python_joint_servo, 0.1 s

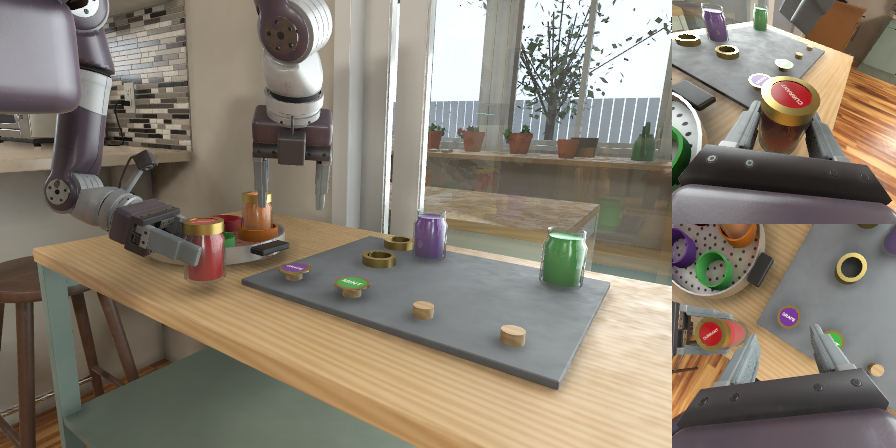R joints 10 -11 94 72 72 22 67, 411 -175 146, 35 29 -89, 58 -82 -4, 67. L joints -9 58 63 70 -59 -77 171, 362 -50 64, 31 -90 -32, -94 -33 1, 59. Torso joints 781. Base. Camera -83 -546 245, 84 51 -22, 52 -85 2
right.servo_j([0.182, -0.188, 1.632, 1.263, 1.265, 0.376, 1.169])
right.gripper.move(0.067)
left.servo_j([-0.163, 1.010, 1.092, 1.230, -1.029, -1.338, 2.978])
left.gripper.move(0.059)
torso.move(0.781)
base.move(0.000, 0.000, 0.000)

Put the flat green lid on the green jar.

right.servo_j([0.387, -0.010, 1.675, 1.152, 1.768, 0.517, 0.574])
right.gripper.move(0.070)
left.servo_j([-0.162, 0.881, 1.113, 1.331, -1.034, -1.339, 2.982])
left.gripper.move(0.049)
torso.move(0.779)
